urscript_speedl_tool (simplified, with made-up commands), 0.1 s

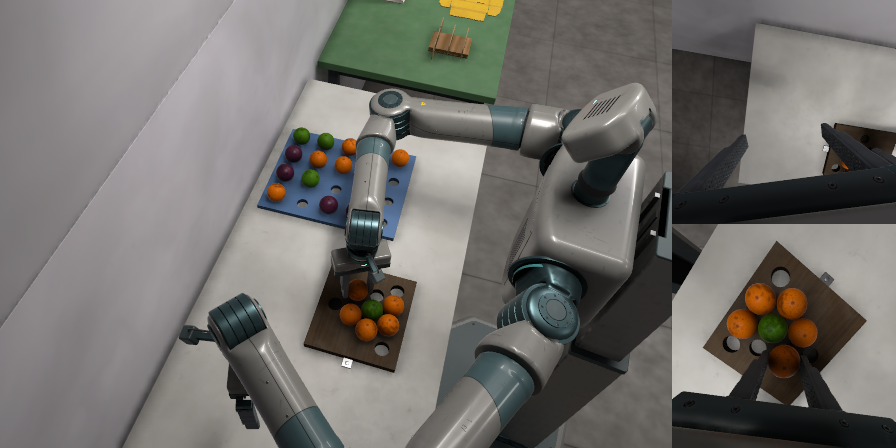R 79 1207 672, 0 100 0, -97 0 -23, 52. L -127 1006 357, 0 100 0, -2 0 100, 128. Camera 2079, 2 81 58, 100 -2 0

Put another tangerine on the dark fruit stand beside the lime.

right: speedl(in_tool([-0.002, -0.001, 0.078, 0.00, 0.00, 0.00]), a=5)
right: rq_move(155)
left: speedl(in_tool([0.000, 0.000, 0.000, 0.00, 0.00, 0.00]), a=5)
left: rq_move(0)
